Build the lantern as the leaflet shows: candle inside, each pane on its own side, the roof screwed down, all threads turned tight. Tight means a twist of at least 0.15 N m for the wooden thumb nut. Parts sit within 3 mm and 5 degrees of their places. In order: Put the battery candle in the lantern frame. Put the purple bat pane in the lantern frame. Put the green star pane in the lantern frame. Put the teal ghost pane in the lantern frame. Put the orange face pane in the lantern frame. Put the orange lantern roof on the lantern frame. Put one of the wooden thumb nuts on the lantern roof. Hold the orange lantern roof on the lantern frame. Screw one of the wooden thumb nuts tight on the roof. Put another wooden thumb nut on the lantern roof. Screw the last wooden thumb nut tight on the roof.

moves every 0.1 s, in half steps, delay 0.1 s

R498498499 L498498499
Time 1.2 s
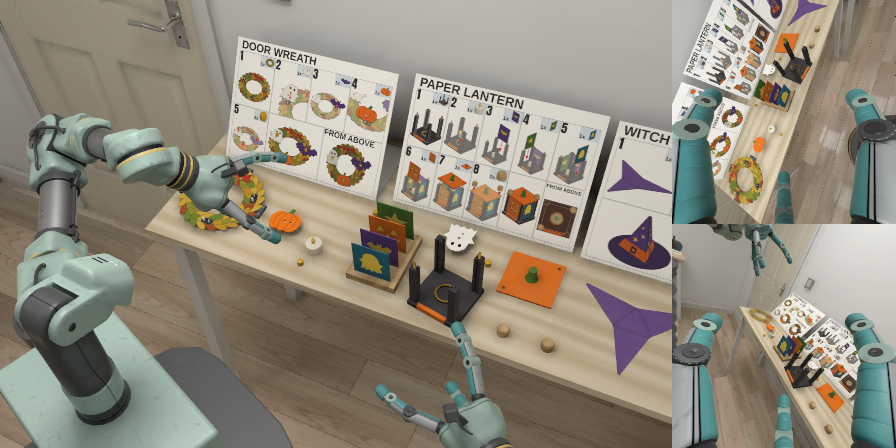C548 R507750401456507589590508544142t500418647i571541647m429541647e503784297 L440734477564573524531504405142t500582647i571459647m429459647e351717502

L498488499
L499476497
L499460497
L497452497
L498450499
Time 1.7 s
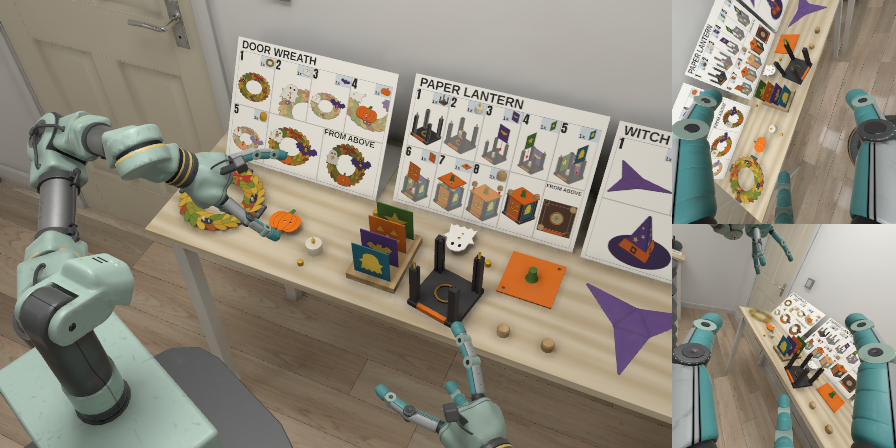C548 R507750401456507589590508544142t500418647i571541647m429541647e503784297 L440731477564573524531504405142t500582647i571459647m429459647e352716502

L496458498
L498468499
hold
hold
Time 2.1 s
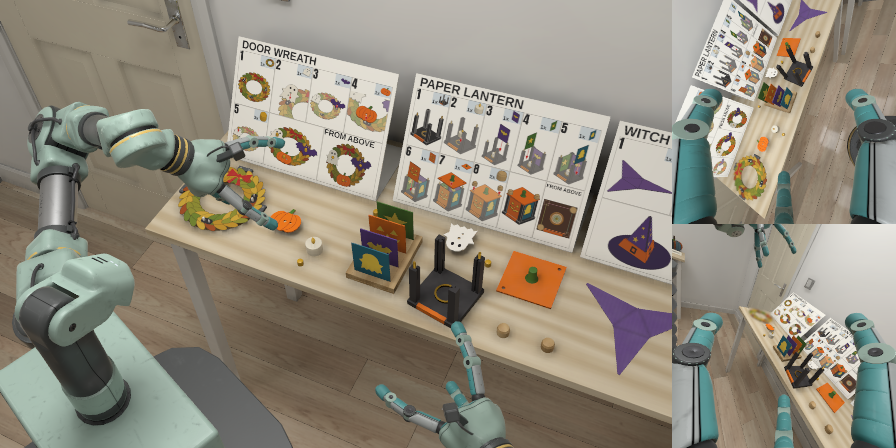C548 R507750401456507589590508544142t500418647i571541647m429541647e503784297 L440724477564573524531504405142t500582647i571459647m429459647e353712501

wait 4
L497496497
L495496496
hold
hold
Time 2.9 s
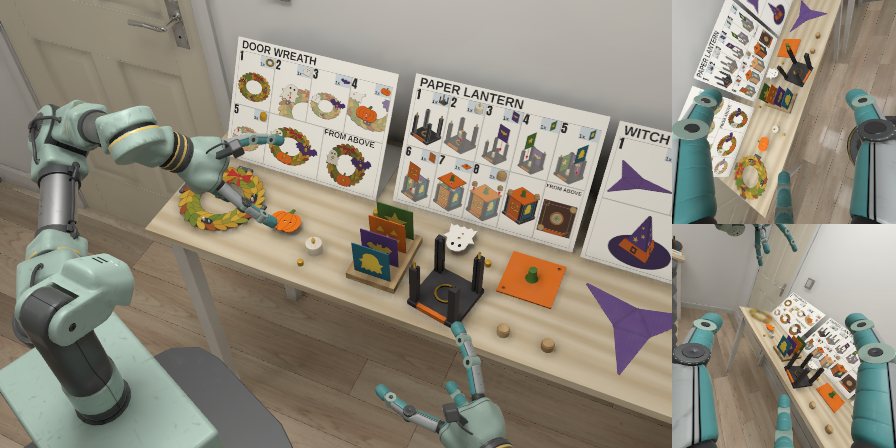C548 R507750401456507589590508544142t500418647i571541647m429541647e503784297 L440723477564573524531504405142t500582647i571459647m429459647e353711501

hold
hold
B503501498
B511503492
R500498500 B522507484
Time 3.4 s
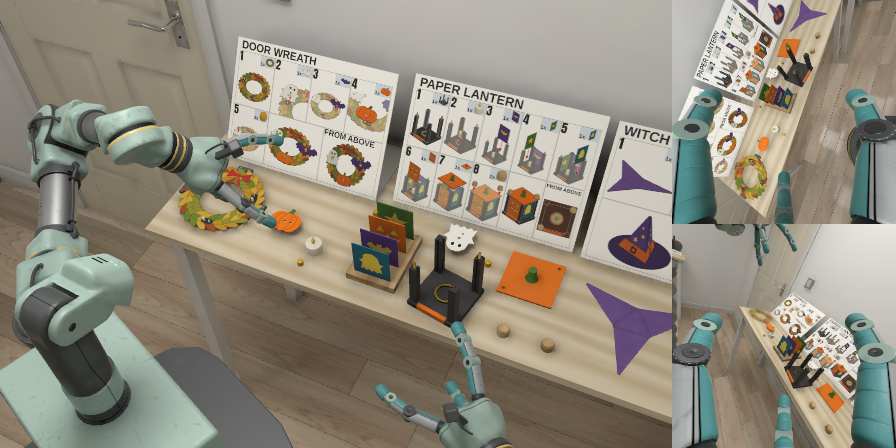C548 R507750401456507590590508544142t500418647i571541647m429541647e503784297 L440723476564573524531504405142t500582647i571459647m429459647e354711502

B533510476
B542512469
B549514465
B553515462
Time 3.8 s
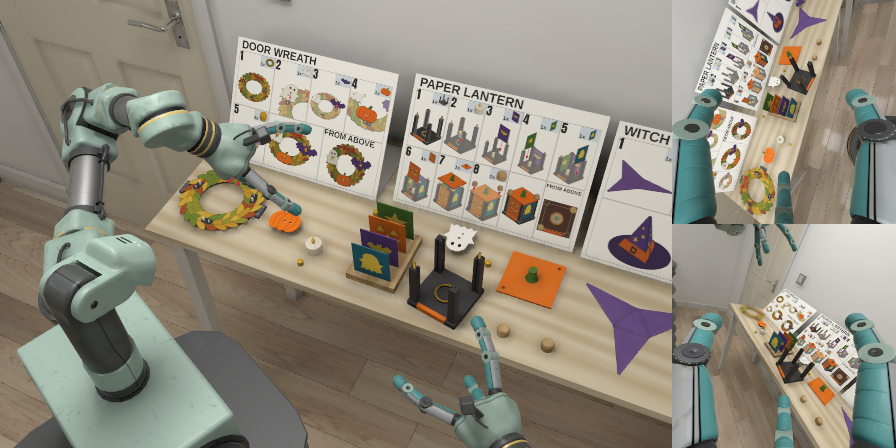C548 R518750405463507593593508536142t500418647i571541647m429541647e507784303 L457723486565573519523504403142t500582647i571459647m429459647e377711521

B554515461
B552514462
B547514466
B540512470
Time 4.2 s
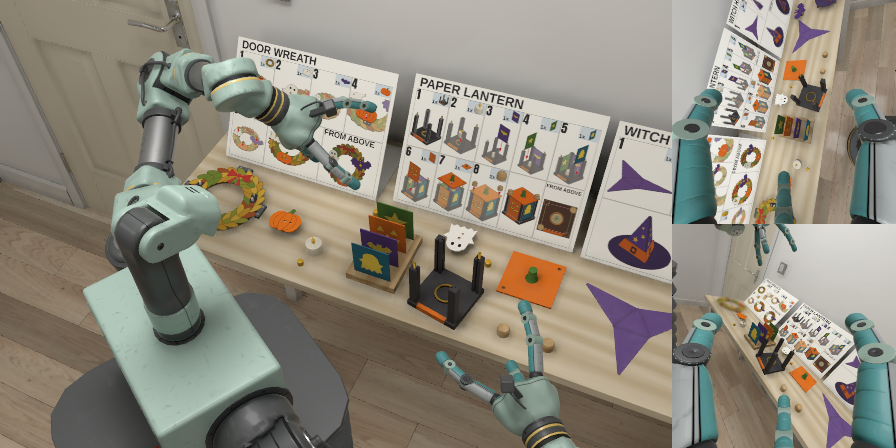C548 R535750412473507596596508526142t500418647i571541647m429541647e512784310 L483724499567573512513504401142t500582647i571459647m429459647e406711541

B532509477
B521506485
B510503493
hold
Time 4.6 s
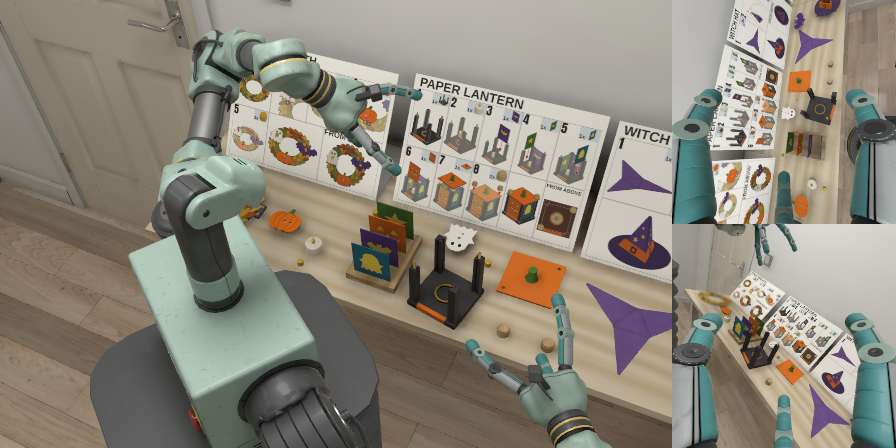C548 R544751414479507598598508520142t500418647i571541647m429541647e514784313 L498724504567574507507504400142t500582647i571459647m429459647e420711549

hold
hold
hold
hold
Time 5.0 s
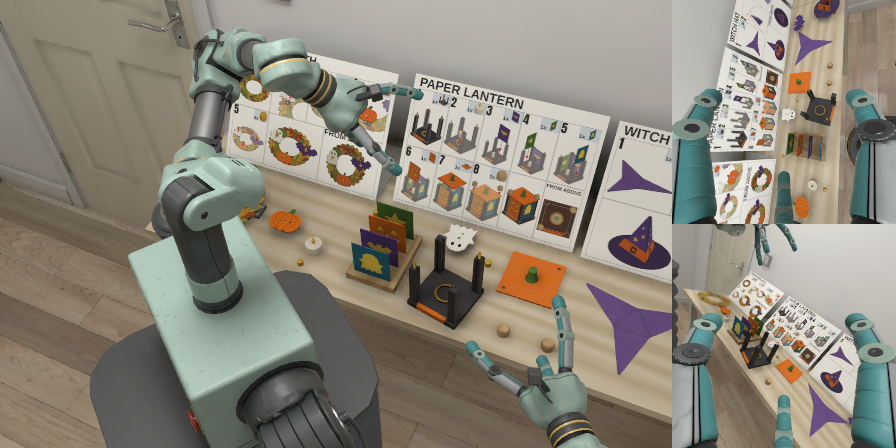C548 R543750413479507598598507520142t500418647i571541647m429541647e514784313 L496723502568573508507505400142t500582647i571459647m429459647e419711549

hold
hold
hold
hold
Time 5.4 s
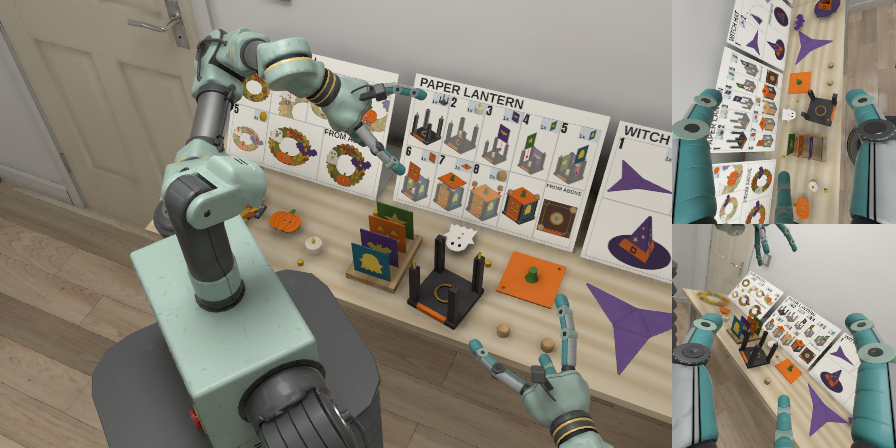C548 R544750413479507598598508520142t500418647i571541647m429541647e514784313 L497723503568573508507504400142t500582647i571459647m429459647e420711549

hold
hold
L485516509500500504500t500497500i497502500m503502500
L470536520502498512500t500488500i490506500m510506500
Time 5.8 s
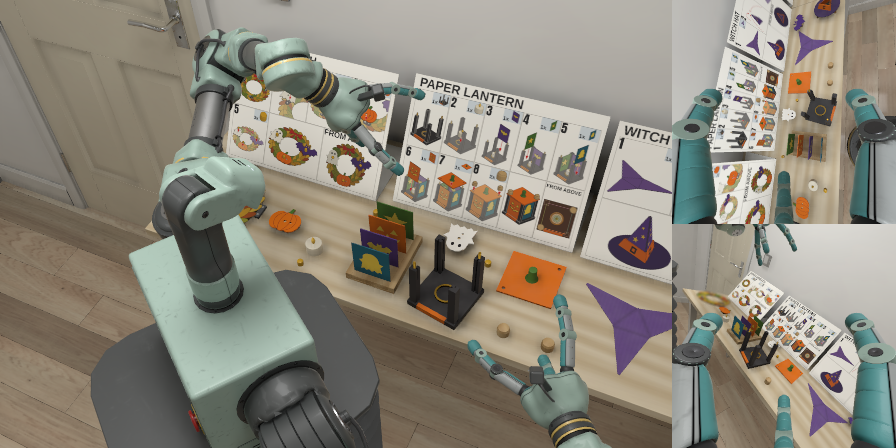C548 R543750413479507598598508520142t500418647i571541647m429541647e514784313 L497723503568573508507504400142t500582647i571459647m429459647e419711549

L449564533503496519500t500488500i490506500m510506500
L434586544503494525500t500490500i490505500m509505500
L426600552503494529500t500494500i490505500m509505500
L423610555502494531500t500495500i490506500m510505500
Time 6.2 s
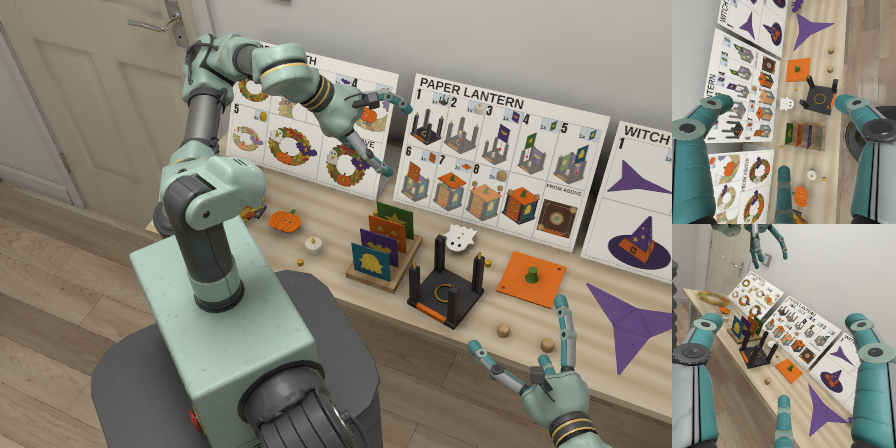C548 R543750413479507598598508520142t500418647i571541647m429541647e514784313 L490734508560579510508506401120t500568647i558466647m441466647e409716549

L422614552503494534500t500495500i491506500m510505500
L423618550503494534500t500494500i491506500m510506500
L426620547505494535500t500493500i490506500m510506500
L429622546506494533500t500492500i490505500m510506500
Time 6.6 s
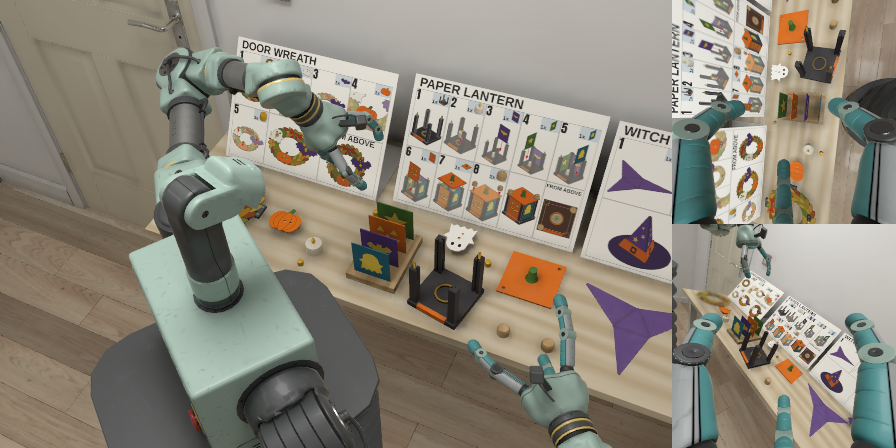C548 R543750413479507598598508520142t500418647i571541647m429541647e514784313 L479750516547588512510509401099t500562647i548472647m452472647e399721549

L433624541506492533500t500491500i491505500m509506500
L433628537504492532500t500491500i496502500m504503500
L436630529506492533500t500491500i496502500m504502500
L437634526506494533500t500490500
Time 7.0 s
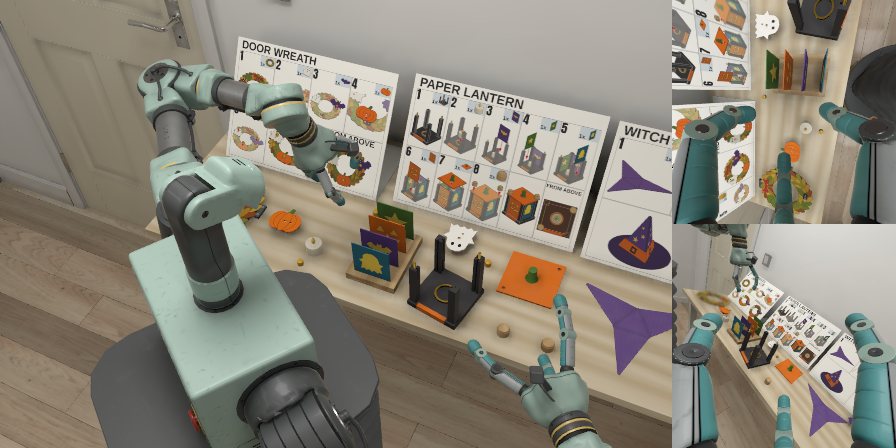C548 R543750413479507598598508520142t500418647i571541647m429541647e514784313 L468770523530594516511513402076t500551647i538478647m462478647e390725547

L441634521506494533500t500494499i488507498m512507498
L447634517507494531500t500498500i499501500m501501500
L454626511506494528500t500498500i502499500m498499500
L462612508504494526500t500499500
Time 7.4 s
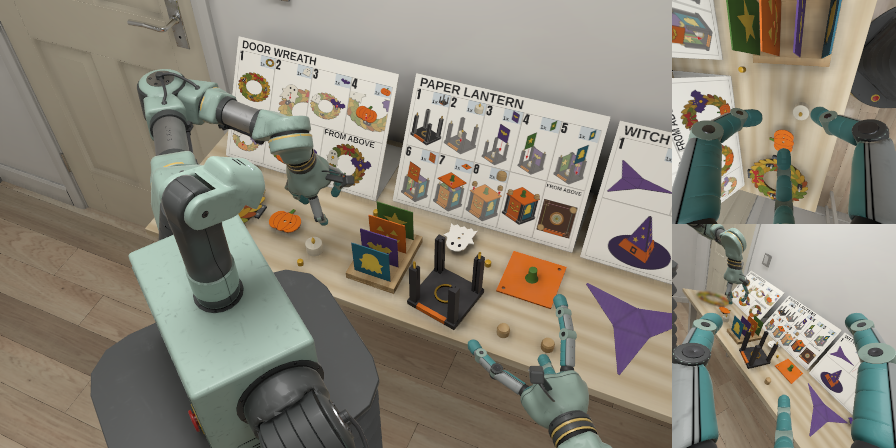C548 R543750413479507598598508520142t500418647i571541647m429541647e514784313 L458792527512597519512518402060t500543647i531482646m469482646e388730546

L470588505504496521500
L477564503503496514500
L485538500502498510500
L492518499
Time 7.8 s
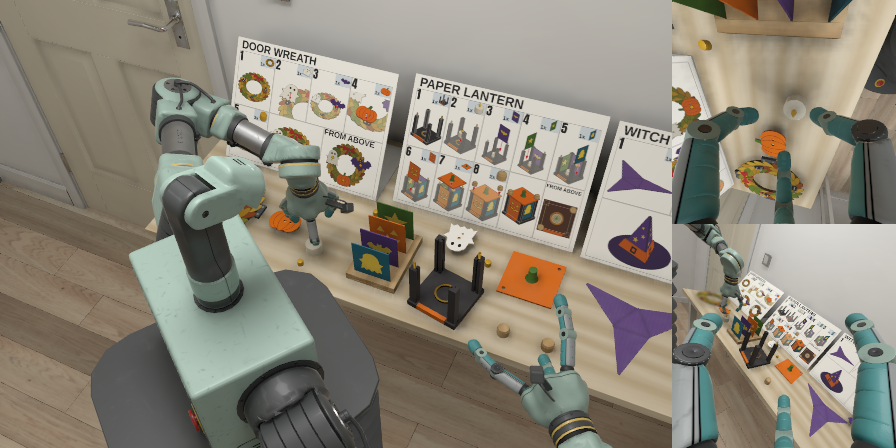C548 R543750413479507598598508520142t500418647i571541647m429541647e514784313 L453809529498598522512522403066t500541647i535479647m465480647e392736547

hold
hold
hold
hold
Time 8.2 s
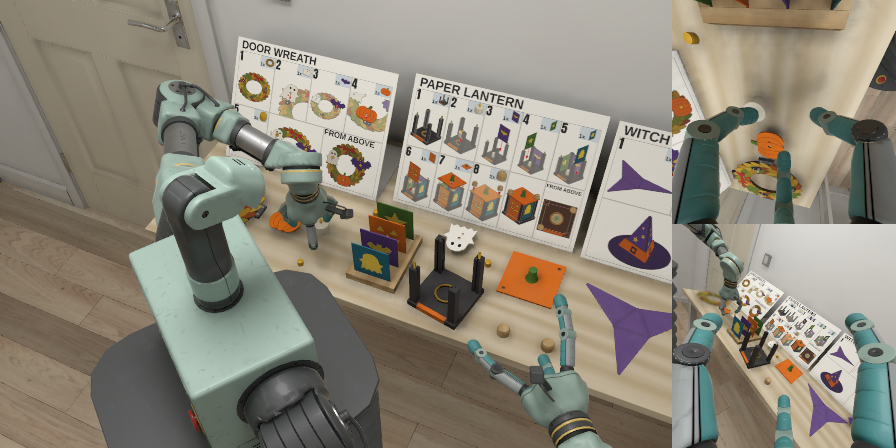C548 R543750413479507598598508520142t500418647i571541647m429541647e514784313 L452810529497597522512522403066t500541647i536479647m465480647e393737547

L499498502500508500500
L500498506498516499500
L500496511498528499500
L502496516498538499500
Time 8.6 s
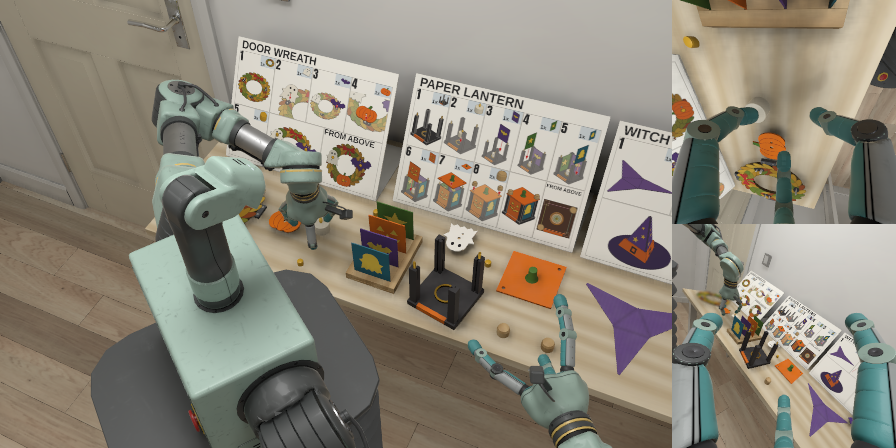C548 R543750413479507598598508520142t500418647i571541647m429541647e514784313 L452810530498598522505522403066t500541647i536479647m465480647e392736547

L502496516498546499500
L503498519497548501500
L503498519498550499500
L502498520498550499500
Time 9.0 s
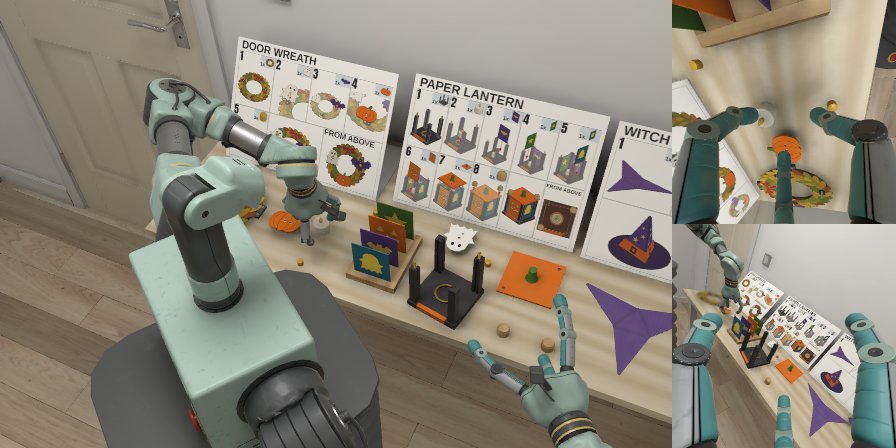C548 R543750413479507598598508520142t500418647i571541647m429541647e514784313 L453810532503598521484521403066t500541647i536479647m465480647e389735546

L502496520498550499500
L502496520498550499500
L503496519501550498500
L503498519501550498500
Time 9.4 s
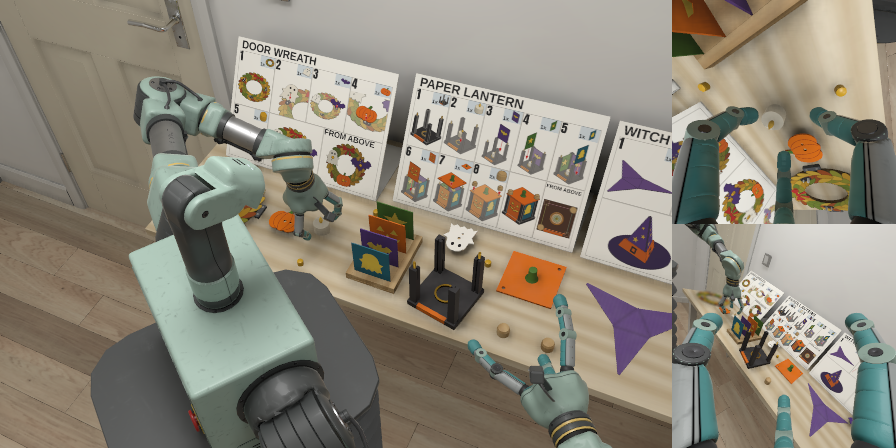C548 R543750413479507598598508520142t500418647i571541647m429541647e514784313 L454810535508598518459520411066t500541647i536479647m464480647e385732545

L501498518501550498500
L501498518503548499500
L501496518503544497500
L503496514503538497500
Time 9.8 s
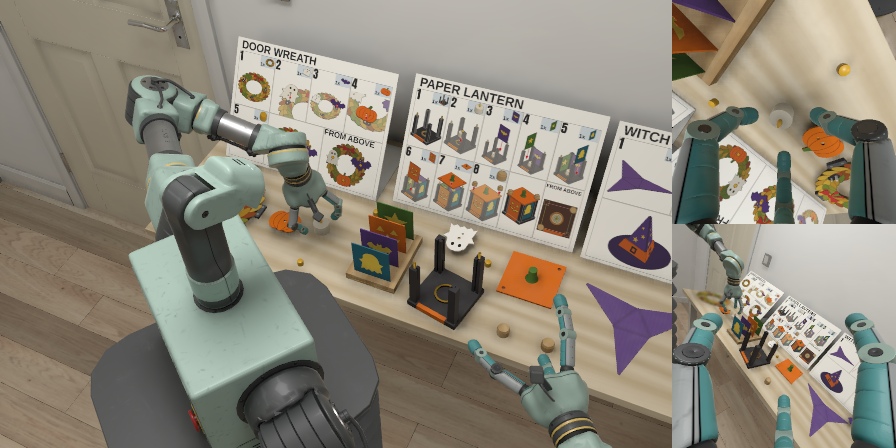C548 R543750413479507598598508520142t500418647i571541647m429541647e514784313 L454810538514598516437521426066t500541647i536479647m464480647e381731544

L502496512503530497500
L501496509501522498500
L500498504501514498500
hold
